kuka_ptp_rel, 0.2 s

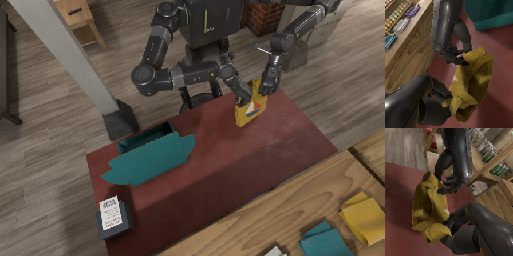R joints 80 42 -82 117 69 -65 26, 411 -65 190, -6 -7 -100, 63 77 -9, 1, tips 16 39 125, 26 54 126, 4 56 126, -12 45 120, -27 50 109. L joints 98 40 -104 119 69 -54 44, 411 60 191, -7 6 -100, -73 68 9, 1, tips 15 -43 124, 22 -60 125, 4 -59 126, -12 -53 122, -28 -55 110. Torso joints 341. Base. Camera 824 -473 932, -45 17 -88, 44 90 -5

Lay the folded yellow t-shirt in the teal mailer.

R: PTP_REL {A1 2.78, A2 -1.18, A3 1.58, A4 -1.56, A5 3.37, A6 -3.33, A7 -0.08}
R: GRIP(0.0)
L: PTP_REL {A1 2.52, A2 -0.73, A3 1.78, A4 -1.63, A5 4.78, A6 -2.81, A7 -1.36}
L: GRIP(0.0)
